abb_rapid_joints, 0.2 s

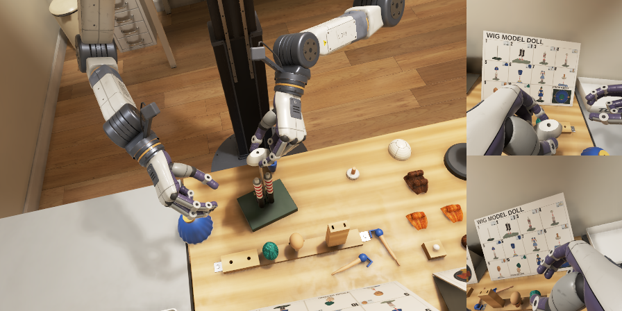R joints -6 27 -11 112 44 -38 46, 505 -142 232, 21 79 -58, 97 -25 0, 31, tips 15 24 125, 24 69 125, 6 70 125, -10 40 66, -21 39 59. L joints 8 23 -48 121 -5 -59 89, 446 -27 247, 18 -68 -71, -97 -25 -1, 15, tips 15 -25 124, 15 -66 125, 7 -45 63, -10 -43 56, -22 -42 51. Torso joints 866. Base. Camera 855 -56 861, -57 -3 -82, 16 97 -15
T_ROB_R: MoveAbsJ [-6.0,26.9,-11.1,111.8,44.2,-38.5,45.8], vmax, fine, tool0;
T_ROB_R: g_MoveTo 31.1;
T_ROB_R: Set_thumb [14.8,23.6,124.6];
T_ROB_R: Set_index [23.6,69.4,125.0];
T_ROB_R: Set_middle [6.4,70.0,125.3];
T_ROB_R: Set_ring [-9.8,40.1,65.9];
T_ROB_R: Set_little [-20.9,39.4,59.4];
T_ROB_L: MoveAbsJ [8.1,22.7,-48.4,121.4,-4.8,-58.8,89.3], vmax, fine, tool0;
T_ROB_L: g_MoveTo 14.9;
T_ROB_L: Set_thumb [15.3,-25.4,124.1];
T_ROB_L: Set_index [15.3,-65.7,125.3];
T_ROB_L: Set_middle [6.6,-44.8,62.8];
T_ROB_L: Set_ring [-10.1,-43.2,55.7];
T_ROB_L: Set_little [-22.0,-42.2,51.1];
Set_torso [866.2];
Set_base [0.0,0.0,0.0];

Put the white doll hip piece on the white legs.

T_ROB_R: MoveAbsJ [-5.9,26.9,-11.1,111.7,44.3,-38.5,45.7], vmax, fine, tool0;
T_ROB_R: Set_thumb [14.8,23.7,124.6];
T_ROB_R: Set_middle [6.4,70.1,125.2];
T_ROB_R: Set_little [-21.3,39.5,58.8];
T_ROB_L: MoveAbsJ [6.6,22.6,-48.4,118.3,-6.3,-54.9,89.8], vmax, fine, tool0;
T_ROB_L: g_MoveTo 0.0;
T_ROB_L: Set_thumb [16.3,-35.8,122.0];
T_ROB_L: Set_index [16.8,-55.0,122.4];
T_ROB_L: Set_middle [6.6,-44.9,62.8];
T_ROB_L: Set_ring [-10.2,-43.4,55.4];
T_ROB_L: Set_little [-21.6,-42.3,51.2];
